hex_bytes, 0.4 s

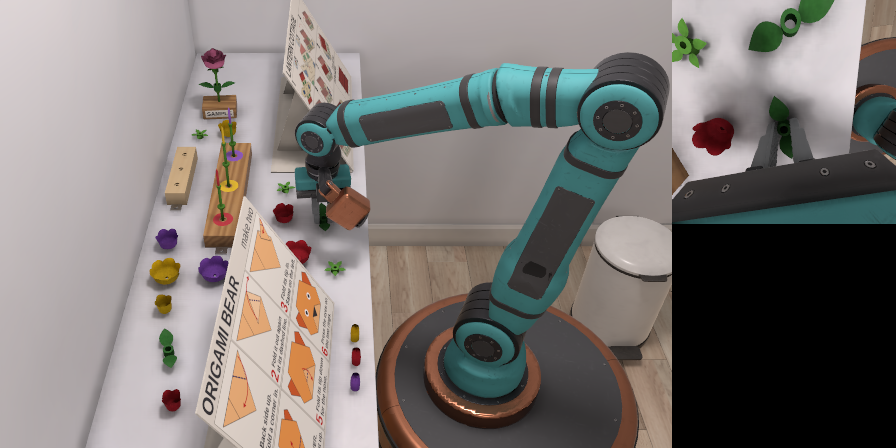R -26 1030 1155, 0 100 0, 99 0 10, 18. Base. Camera 1048, 0 67 74, 100 0 0

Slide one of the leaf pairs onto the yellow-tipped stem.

88977B64B80881DA06D95800800800
